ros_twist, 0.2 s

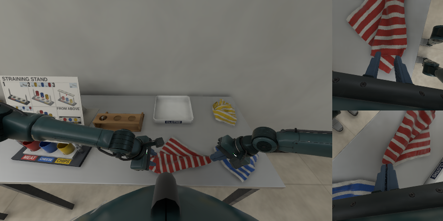R 362 -202 75, 16 45 -88, 46 75 47, 2. L 355 53 76, 21 -34 -92, -97 4 -23, 30. Base. Head 0 43. Camera 112 0 578, 73 0 -68, 0 -100 0

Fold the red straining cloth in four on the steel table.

right_twist: {linear: {x: 0.000, y: 0.000, z: 0.000}, angular: {x: 0.00, y: 0.00, z: 0.00}}
right_gripper: {position: 0.004}
left_twist: {linear: {x: -0.003, y: 0.003, z: 0.012}, angular: {x: 0.00, y: 0.00, z: 0.00}}
left_gripper: {position: 0.030}
cmd_vel: {linear: {x: 0.000, y: 0.000}, angular: {z: 0.00}}
head: {pan: 0.00, tilt: 0.00}
